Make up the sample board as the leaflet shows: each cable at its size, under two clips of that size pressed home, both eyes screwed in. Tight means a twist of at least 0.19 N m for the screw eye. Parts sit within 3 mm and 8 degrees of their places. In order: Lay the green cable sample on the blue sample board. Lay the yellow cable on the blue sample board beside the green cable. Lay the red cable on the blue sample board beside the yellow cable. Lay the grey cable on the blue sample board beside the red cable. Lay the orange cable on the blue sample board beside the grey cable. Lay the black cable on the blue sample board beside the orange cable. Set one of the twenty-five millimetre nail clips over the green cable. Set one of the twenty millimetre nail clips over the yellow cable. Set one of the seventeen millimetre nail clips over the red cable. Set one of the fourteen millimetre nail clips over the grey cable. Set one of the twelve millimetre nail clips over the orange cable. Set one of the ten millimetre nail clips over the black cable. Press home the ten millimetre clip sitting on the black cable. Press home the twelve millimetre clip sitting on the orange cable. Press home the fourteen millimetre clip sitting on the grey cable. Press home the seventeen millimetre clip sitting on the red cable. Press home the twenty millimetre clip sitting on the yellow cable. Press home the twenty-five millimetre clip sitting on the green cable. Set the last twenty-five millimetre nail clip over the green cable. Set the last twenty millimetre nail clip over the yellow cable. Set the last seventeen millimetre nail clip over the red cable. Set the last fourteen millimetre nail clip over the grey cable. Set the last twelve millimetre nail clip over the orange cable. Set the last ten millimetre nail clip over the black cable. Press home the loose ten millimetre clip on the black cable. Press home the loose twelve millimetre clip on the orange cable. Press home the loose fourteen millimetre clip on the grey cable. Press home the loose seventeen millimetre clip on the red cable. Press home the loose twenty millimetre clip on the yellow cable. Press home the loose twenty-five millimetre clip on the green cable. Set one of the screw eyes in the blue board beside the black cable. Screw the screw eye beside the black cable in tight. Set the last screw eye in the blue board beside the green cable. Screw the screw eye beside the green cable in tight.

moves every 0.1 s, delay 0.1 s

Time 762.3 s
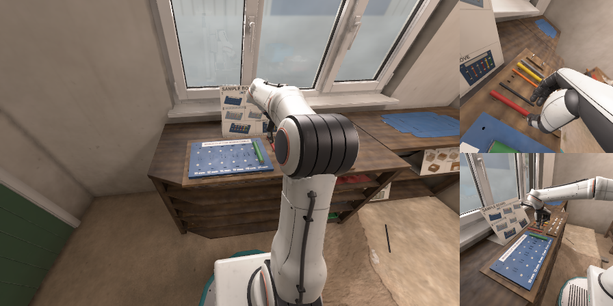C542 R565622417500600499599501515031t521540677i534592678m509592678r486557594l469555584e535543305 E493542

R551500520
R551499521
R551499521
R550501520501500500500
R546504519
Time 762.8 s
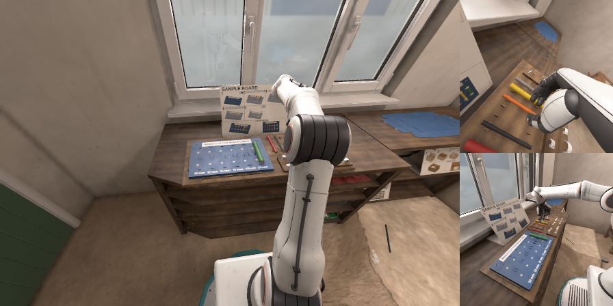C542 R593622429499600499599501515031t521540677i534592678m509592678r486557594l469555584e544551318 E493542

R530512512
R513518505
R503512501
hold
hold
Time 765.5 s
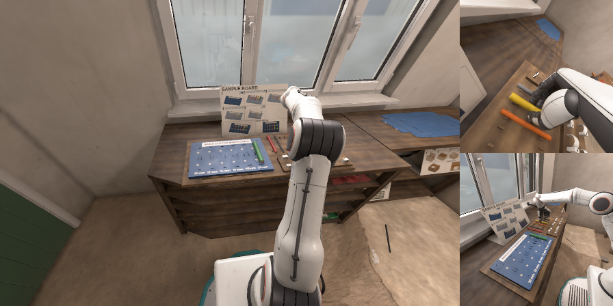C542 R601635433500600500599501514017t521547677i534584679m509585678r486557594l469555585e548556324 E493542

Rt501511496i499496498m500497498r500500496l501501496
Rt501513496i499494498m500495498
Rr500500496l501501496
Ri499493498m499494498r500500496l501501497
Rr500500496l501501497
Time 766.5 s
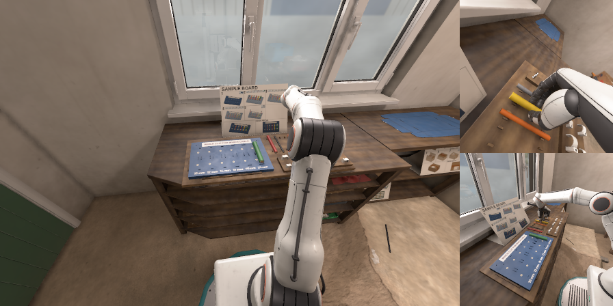C542 R601632433500600500599500514014t521549676i534584678m509585677r486558583l470558575e547555323 E493542

R491463496
R475472491r499502498l500501498
R459485484
R451495481500500499500
R449498480r500502499
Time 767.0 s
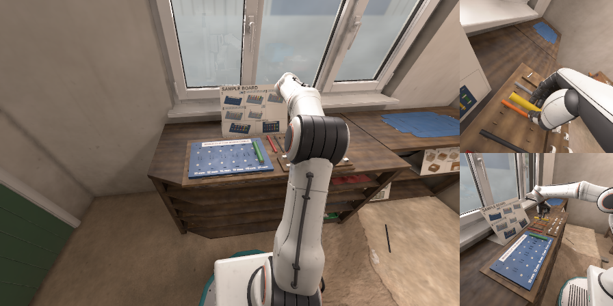C542 R585620427500600501599500514014t521549676i534584678m509585677r486560580l469560572e541548314 E493542

R449500480
R448500480
R449499480
R449500480
R449500480
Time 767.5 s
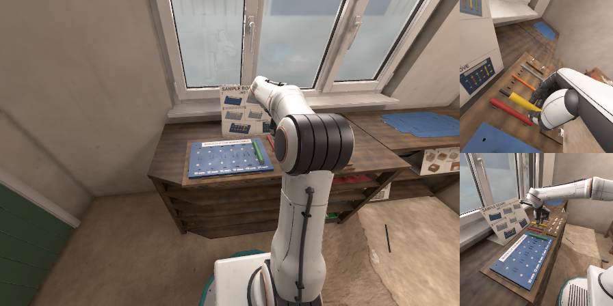C542 R557620416501600501599499514014t521549676i534584678m509585677r486561579l469560572e533542304 E493542

R449500480
R449499480
R449499480
R449501480
R452503481
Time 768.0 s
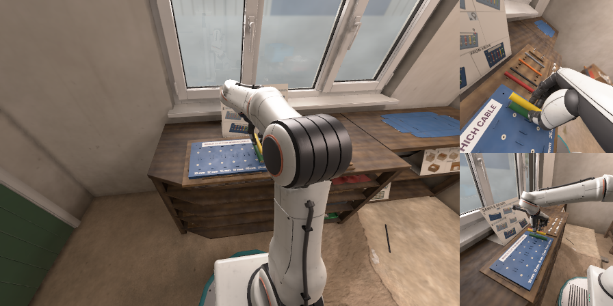C542 R529620405501600501599499514014t521549676i534584678m509585677r486561579l469560572e526540298 E493542

R468510487
R485516493
R496512498
R500504499
hold
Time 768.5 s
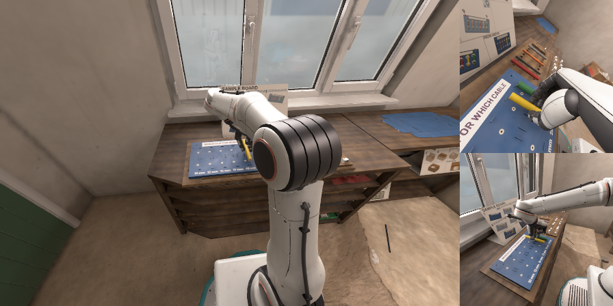C542 R520626402501600500599499514014t521549676i534584678m509585677r486561579l469560572e524541298 E493542

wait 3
R501499499
hold
hold
R502503499
R502507499
R501508499
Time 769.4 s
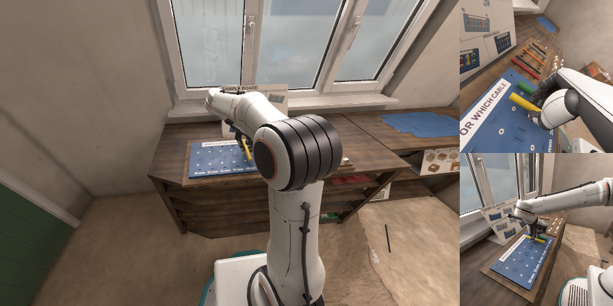C542 R520627402500600500599500514014t521549676i534584678m509585677r486561579l469560572e524541298 E493542

R501506499
R501504499
R501503499
hold
R500499499
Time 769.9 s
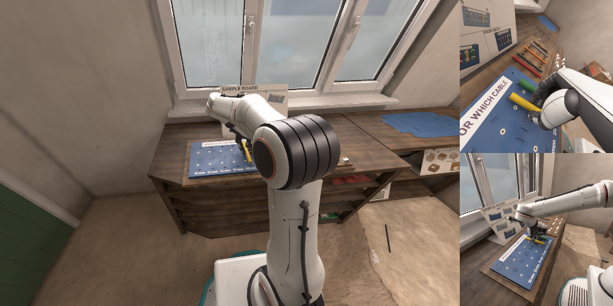C542 R520630402500600500599500514014t521549676i534584678m509585677r486561579l469560572e524541298 E493542

hold
hold
Rt501508498i499495499m500496499
Rt500503499i500498499m500499499
Rt500499500i500501500m500501500
Rt500499500m500501500
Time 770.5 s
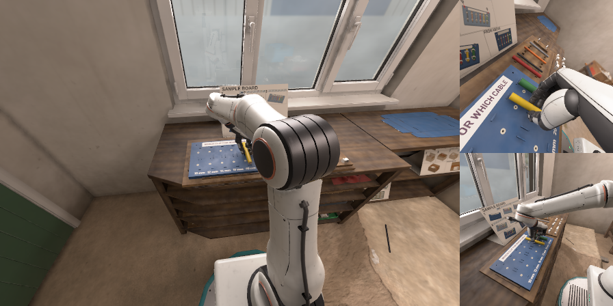C542 R520630402500600500599500514016t521548676i534585678m509586678r486561579l469560572e524541298 E493542

Rt500498500i500502500m500502500
Rt500497500i500504500m500503500r500499501l500499501
Rt500496500i500505500m500504500r500496504l501498505
Rr500497509l500498504
Rr500500507l501497508
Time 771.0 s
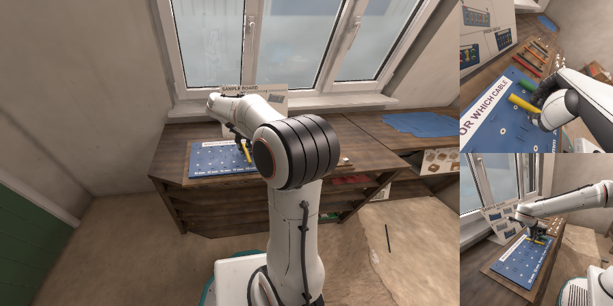C542 R520630402500600500599500514025t521544676i534590678m509590678r486558584l469558576e524541298 E493542

Rr500499505l500499505
Rt500499500r500500503l500500504
R501493499r500500503l501500502
R502485500r500500503l501500502
R506480503r500500503l501500502
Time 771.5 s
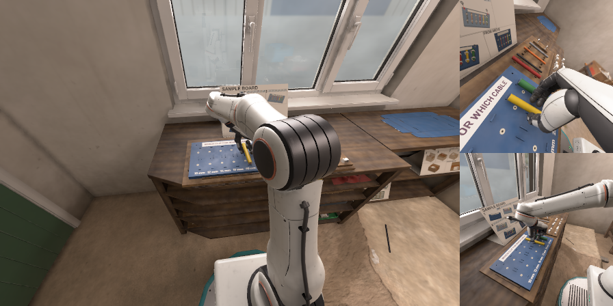C542 R521627402500600500599500514026t521543676i534590678m509590678r486558591l470556582e524541298 E493542

R512481507l500500502
R525489515r500499502l500499502
R536496522
R542500526l501499501
R542499526
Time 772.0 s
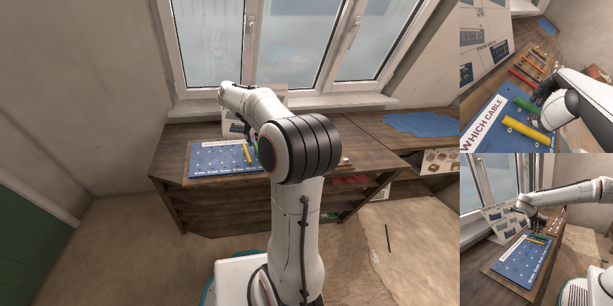C542 R535622411500600499599500514026t521543676i534590678m509590678r486557594l469555585e527542303 E493542

R543499526
R541500525
R539504524
R535508522
R521513513
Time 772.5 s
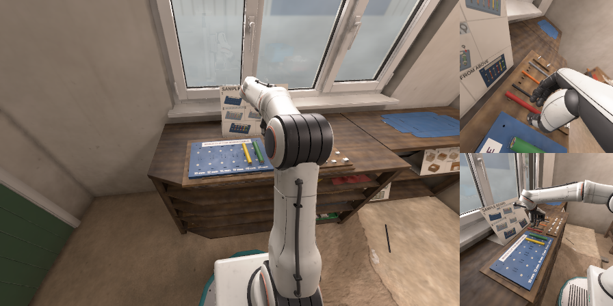C542 R556624426499600499599501514026t521543676i534590678m509590678r486557594l470555585e532548314 E493542

R509516504
R501511500
hold
hold
R500499499
